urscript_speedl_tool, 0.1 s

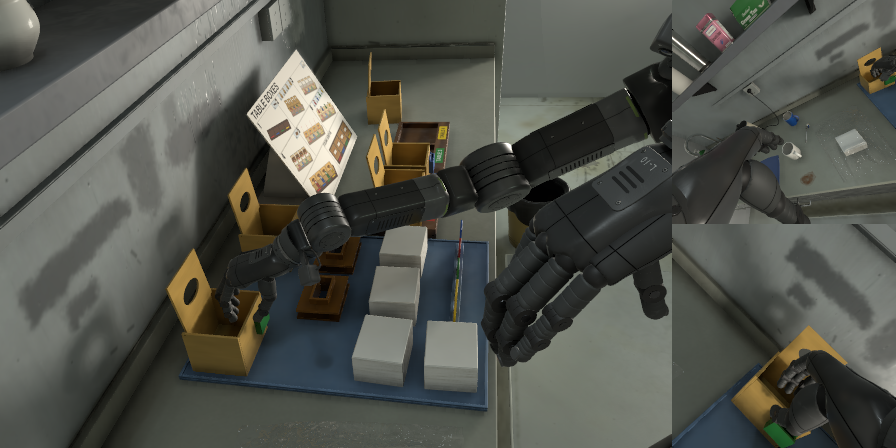R -216 689 778, -25 97 1, -97 -25 -3, 24, tips 15 27 125, 21 67 125, 4 66 126, -13 67 122, -27 68 110. L 147 320 335, 0 100 0, 99 0 10, 96, tips 15 12 123, 21 -106 124, 4 -106 125, -13 -107 122, -28 -104 102. Base. Camera 793, -5 56 83, 100 9 0

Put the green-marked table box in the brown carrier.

speedl(in_tool([-0.009, -0.023, 0.085, 0.00, 0.00, 0.00]), a=5) # right
rq_move(192) # right
set_thumb([0.000, 0.000, 0.000]) # right
set_index([0.000, 0.000, 0.000]) # right
set_middle([0.000, 0.000, 0.000]) # right
set_ring([0.000, 0.000, 0.000]) # right
set_little([0.000, 0.000, 0.000]) # right
speedl(in_tool([0.000, 0.000, 0.000, 0.00, 0.00, 0.00]), a=5) # left
rq_move(0) # left
set_thumb([0.000, 0.000, 0.000]) # left
set_index([0.000, 0.000, 0.000]) # left
set_middle([0.000, 0.000, 0.000]) # left
set_ring([0.000, 0.000, 0.000]) # left
set_little([0.000, 0.000, 0.000]) # left
set_base([0.000, 0.000, 0.00])
